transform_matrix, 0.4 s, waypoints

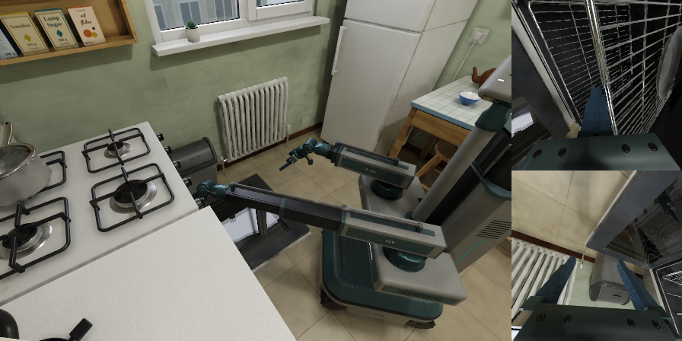R 564 -355 497, 53 -20 -82, 34 94 -1, 80. L 993 171 510, 53 36 -77, 63 44 64, 0. Camera 493 714 1441, 17 -71 -68, -98 -21 -2
right matrix: -0.775 0.339 0.534 0.564 0.276 0.941 -0.197 -0.355 -0.569 -0.006 -0.822 0.497; gripper: 0.080
left matrix: -0.571 0.628 0.528 0.993 0.821 0.441 0.364 0.171 -0.004 0.641 -0.767 0.510; gripper: 0.000

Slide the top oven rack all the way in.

right matrix: -0.776 0.339 0.532 0.564 0.276 0.941 -0.197 -0.356 -0.567 -0.006 -0.823 0.498
left matrix: -0.571 0.628 0.528 1.000 0.821 0.440 0.364 0.178 -0.004 0.641 -0.767 0.510
